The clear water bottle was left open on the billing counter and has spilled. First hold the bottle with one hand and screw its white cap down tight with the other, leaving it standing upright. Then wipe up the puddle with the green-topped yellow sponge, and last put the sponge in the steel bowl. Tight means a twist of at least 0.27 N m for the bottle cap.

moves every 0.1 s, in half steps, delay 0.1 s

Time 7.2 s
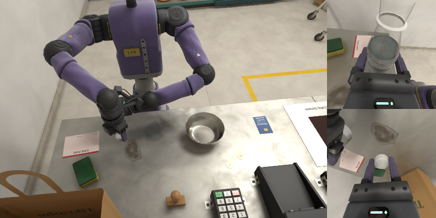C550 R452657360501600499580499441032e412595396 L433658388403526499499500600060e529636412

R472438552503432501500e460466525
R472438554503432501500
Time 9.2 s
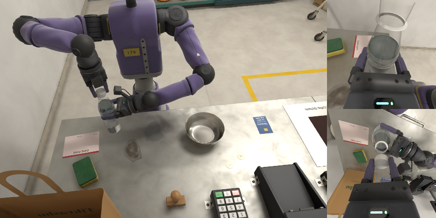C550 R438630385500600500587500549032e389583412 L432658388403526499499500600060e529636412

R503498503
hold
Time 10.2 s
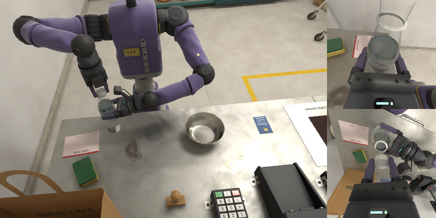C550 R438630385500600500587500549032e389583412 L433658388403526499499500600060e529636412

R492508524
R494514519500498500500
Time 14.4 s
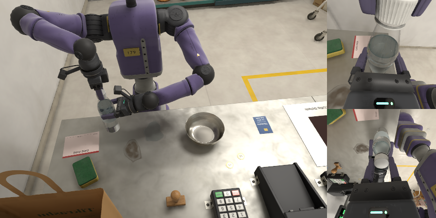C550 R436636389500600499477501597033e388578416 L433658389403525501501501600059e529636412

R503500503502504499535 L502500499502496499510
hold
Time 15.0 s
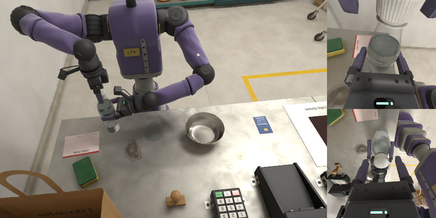C550 R436636389500600500479500598067e388578416 L433658388403526499499500600068e529636412

R503488503 L511498502
R503468501 L530498502
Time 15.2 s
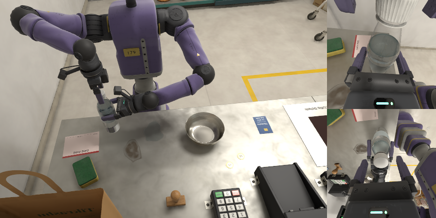C550 R436636389500600500479500598068e388578416 L433658388403526499499500600068e529636412

R495474487496484499500 L552498503e536498519
R487504462489456500500 L572498505499500498500
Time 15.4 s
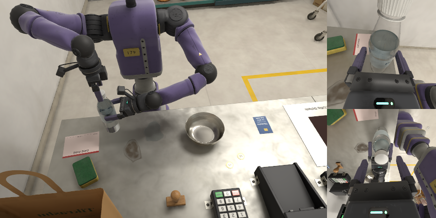C550 R436632388500600500478500597068e388577417 L437658388403526499499500600068e531636414

R483530445487440500500 L586500504499496490500
R481544439485434501500 L597500506497490480500
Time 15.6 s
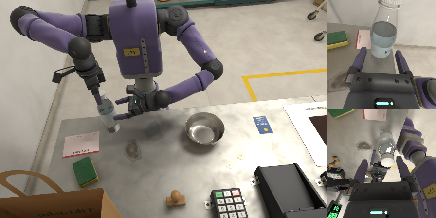C550 R434634383501600496459504591068e387578417 L446658389404527498498500600068e537635417

R479548440483432500500 L607500509496484470500
R479550440484432502500 L614500511494478458500e570404543
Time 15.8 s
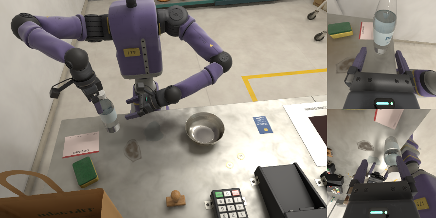C550 R432640376503600491437509577068e387583414 L457658389407536493493502600068e545630421

R477550440482434504500 L617500512492474452500e558400550
R477550440480434505500 L617498514494474451500
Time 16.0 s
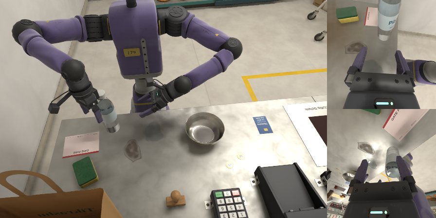C550 R430645369505599487419512558068e386587413 L470658390416551483484506599068e554620426

R478550438480434505500 L617498514494474451500
R478550438479434507500 L618500512493474450500
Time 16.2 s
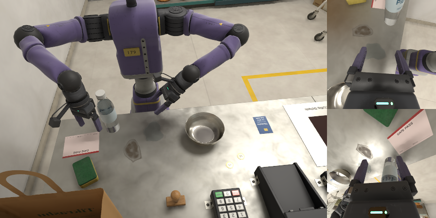C550 R427651362508598482407514535068e386591411 L484658392429565474476512596068e559611435

R479550440478434510500 L622500510493472450500
R479550440478434510500e517536477 L623496512494472451500
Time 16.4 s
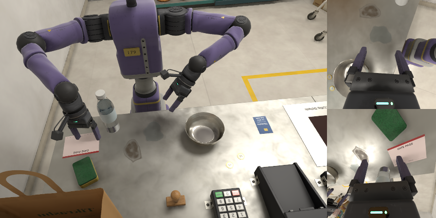C550 R425657354510597477401513509068e386595409 L497658393445576465469520593068e563609444

R478546444480438509500e520532478 L623496512494474451500
R481540452482446508500e518536479 L623494512493474450500
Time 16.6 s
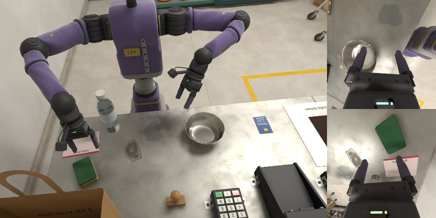C550 R423662347513595473402509483068e388599407 L511657395464583459464528589068e565609454

R486532460483458506500 L625492513493472450500
R489524470487468505500 L626492515493472450500
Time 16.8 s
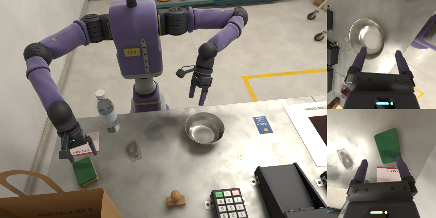C550 R421667342516594470407505464068e389602405 L524657396484587454462538584068e565610462

R492516482491480503500 L625492518495472449500e492514539
R495508491494488502500 L627490517494472447500e494512532
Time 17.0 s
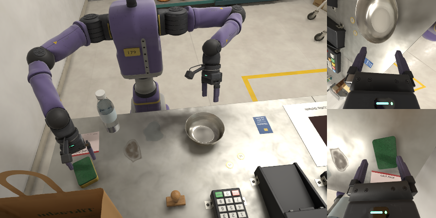C550 R420669339518593468411502455068e391605404 L538656398505587451461547579068e564611469

R499502496496494501500 L618488516494474451500
L603488515494476458500
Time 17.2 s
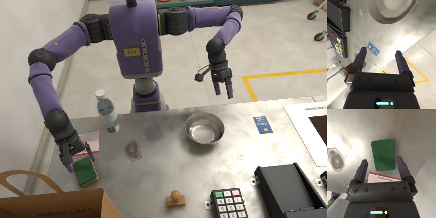C550 R420670338519593467413501451068e391607403 L552655400526583451463556574068e563613473

R499500503 L582490511494480466500
L561490510495486474500
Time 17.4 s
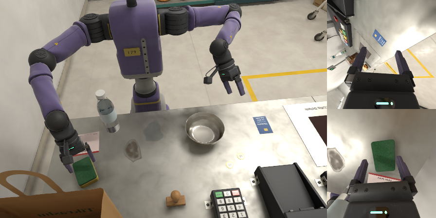C550 R420670338518593467413500451068e392607403 L563654401542577452465562570068e563613476

L539492508498490482500
L523494505499494490500
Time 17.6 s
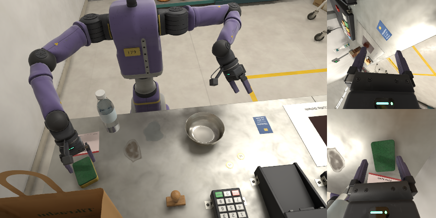C550 R420670338518593467413500451068e392607403 L568653402550573453468566568068e562613478

L512496504498498494500
L503498503
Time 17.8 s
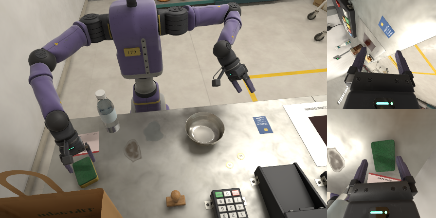C550 R420670338518593467413500451068e392607403 L571653402553571454468567567068e562612478

hold
hold
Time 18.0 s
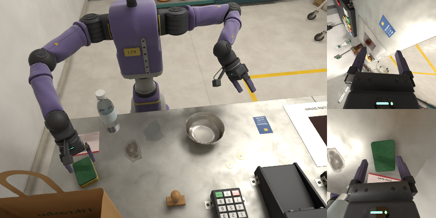C550 R420670338518593467413500451068e392607403 L571653402553571453469567567068e562612478

hold
hold
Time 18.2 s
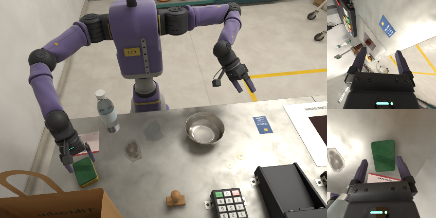C550 R420670338518593467413500451068e392607403 L571653402553571453469567567068e562612478

hold
R497500503
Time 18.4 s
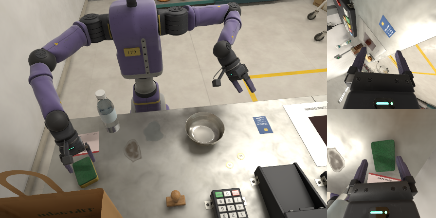C550 R420670338518593467413500451068e392607403 L571653402553571453469567567068e562612478

hold
hold
